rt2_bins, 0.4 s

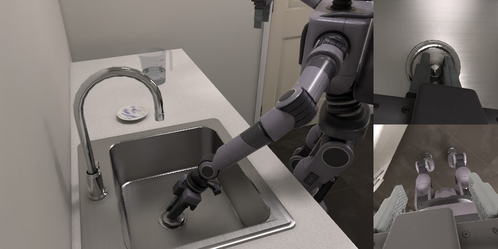R 342 4 1183, 0 0 -100, 0 -100 0, 94. L 369 726 769, 47 32 -82, 57 -82 0, 19. Camera -22 1322 1549, 41 -74 -54, -88 -47 -3

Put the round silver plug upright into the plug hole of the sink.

0 128 128 128 128 128 128 0 128 127 127 128 128 128 255
